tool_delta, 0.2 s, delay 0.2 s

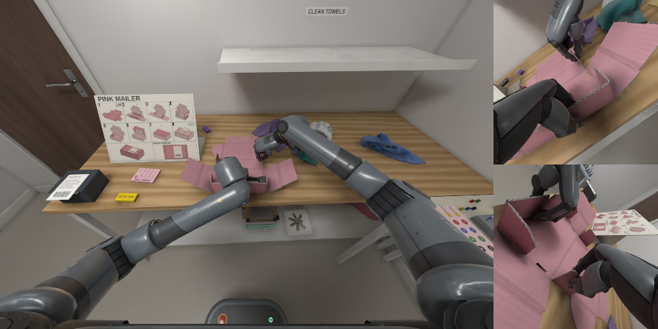R 70 513 540, -1 96 26, -100 -1 0, 0, tips 18 41 123, 24 53 125, 6 45 64, -14 43 57. L -7 537 385, 11 99 -10, -2 -10 -100, 0, tips 16 -36 122, 24 -49 123, 6 -50 124, -13 -49 122. Base. Head 0 46. Camera 563, 0 72 70, 100 0 0

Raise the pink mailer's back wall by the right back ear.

R500498503500501500501t509534481i498461473m500500500r500500500 L496499511500500500500t505467484i499516492m500512494r501507496 B500500500 E499500
